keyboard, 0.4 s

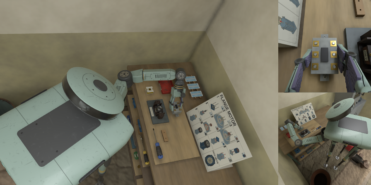R 510 1286 724, 11 84 -53, -98 0 -21, 57. Base. Camera 1341, 16 83 53, 98 -19 0

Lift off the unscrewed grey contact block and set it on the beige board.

> f13 x9
